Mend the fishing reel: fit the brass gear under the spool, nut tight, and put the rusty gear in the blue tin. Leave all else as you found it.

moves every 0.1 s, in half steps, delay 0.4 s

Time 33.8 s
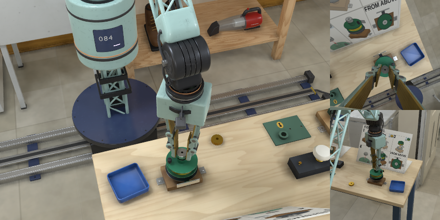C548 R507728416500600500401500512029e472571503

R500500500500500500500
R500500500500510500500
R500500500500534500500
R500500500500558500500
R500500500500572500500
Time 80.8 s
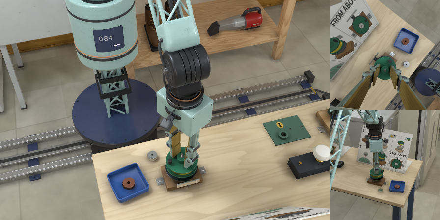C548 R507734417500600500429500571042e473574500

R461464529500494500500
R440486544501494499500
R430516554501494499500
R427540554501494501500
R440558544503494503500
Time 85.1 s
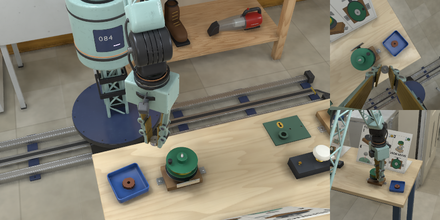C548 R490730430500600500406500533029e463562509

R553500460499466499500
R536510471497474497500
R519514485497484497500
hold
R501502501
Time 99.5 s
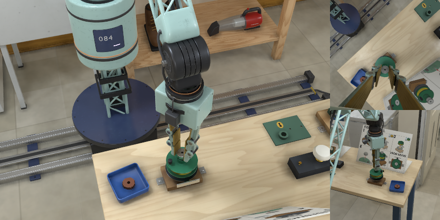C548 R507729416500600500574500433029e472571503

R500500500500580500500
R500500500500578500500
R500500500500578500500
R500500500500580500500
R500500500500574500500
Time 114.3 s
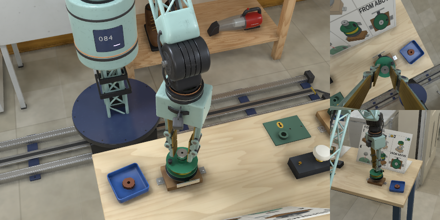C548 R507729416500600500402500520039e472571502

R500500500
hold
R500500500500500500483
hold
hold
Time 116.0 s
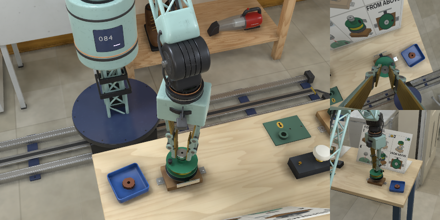C548 R507729416500600500407500537029e472571502

R500500500500578500500
R500500500500578500500
R500500500500578500500
R500500500500580500500
R500500500500580500500
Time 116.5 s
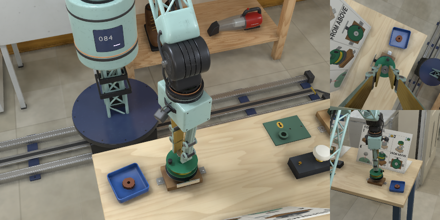C548 R507729416500600500459500591029e472571502

R500500500500580500500
R500500500500580500500
R500500500500578500500
R500500500500578500500
R500500500500580500500
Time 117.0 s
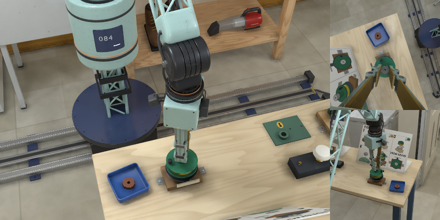C548 R507729416500600500533500594029e472571502

R500500500500580500500
R500500500500580500500
R500500500500578500500
R500500500500578500500
R500500500500580500500
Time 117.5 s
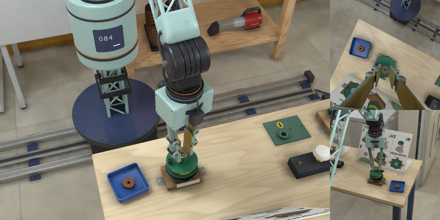C548 R507729417500600500589500545029e472571502

R500500500500580500500
R500500500500578500500
R500500500500578500500
R500500500500578500500
R500500500500580500500
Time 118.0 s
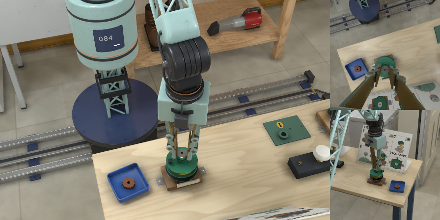C548 R507729417500600500596500471029e473571502

R500500500500580500500
R500500500500580500500
R500500500500580500500
R500500500500580500500
R500500500500578500500
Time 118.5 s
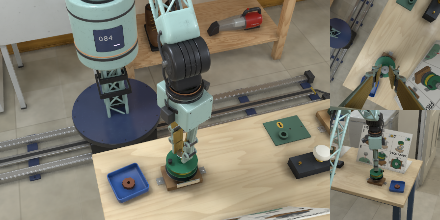C548 R507729416500600500549500413029e473571502

R500500500500578500500
R500500500500578500500
R500500500500566500500
R500500500500548500500
R500500500500526500500
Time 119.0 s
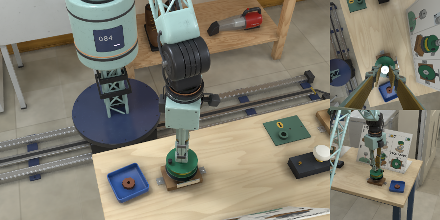C548 R507729416500600500476500403029e472571502

hold
hold
R500500500500500500510
hold
hold
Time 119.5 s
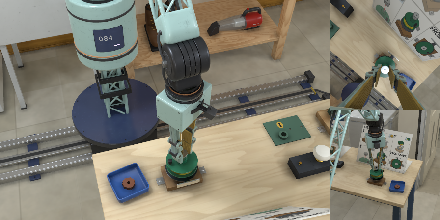C548 R507729416500600500435500424029e472571502

hold
hold
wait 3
R500500500500498500500
R500500500500480500500
R500500500500456500500
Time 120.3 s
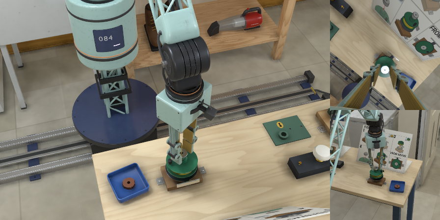C548 R507729416500600500435500424039e472571502

R500500500500436500500
R500500500500424500500
R500500500500420500500
R500500500500420500500
R500500500500420500500
R500500500500420500500
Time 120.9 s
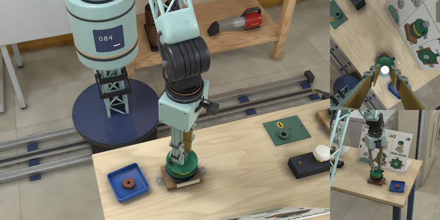C548 R507729416500600500468500405039e472571502

R500500500500422500500
R500500500500420500500
R500500500500420500500
R500500500500420500500
R500500500500420500500
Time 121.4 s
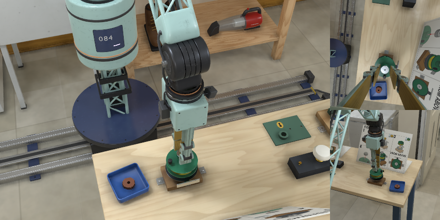C548 R507729416500600500543500410039e472571502

R500500500500422500500
R500500500500422500500
R500500500500420500500
R500500500500420500500
R500500500500420500500
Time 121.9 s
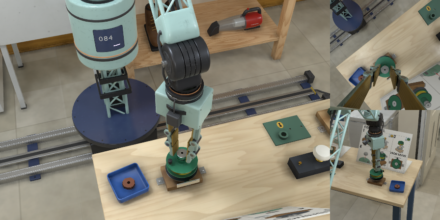C548 R507729416500600500594500465039e472571502

R500500500500420500500
R500500500500420500500
R500500500500422500500
R500500500500422500500
R500500500500420500500
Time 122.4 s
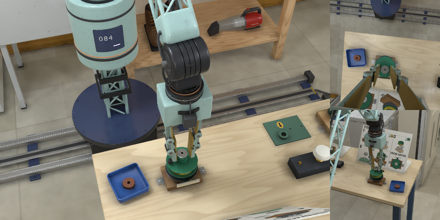C548 R507729416500600500592500540039e472571502

R500500500500420500500
R500500500500422500500
R500500500500434500500
R500500500500450500500
R500500500500472500500
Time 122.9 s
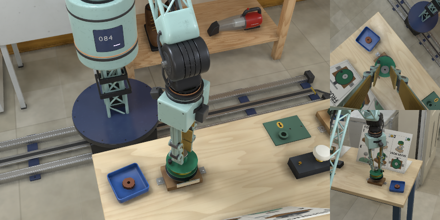C548 R507729416500600500538500593039e472572502

R500500500500490500500
hold
R500500500500500500480
hold
hold
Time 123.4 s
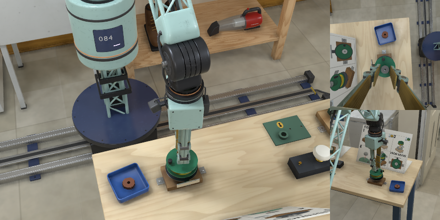C548 R507729416500600500492500600039e472572502

hold
hold
hold
R500500500500502500500
R500500500500518500500
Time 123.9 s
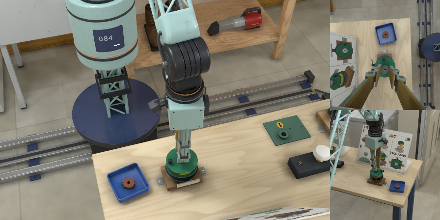C548 R507729416500600500491500600029e472572502

R500500500500538500500
R500500500500556500500
R500500500500568500500
R500500500500574500500
R500500500500574500500
R500500500500574500500
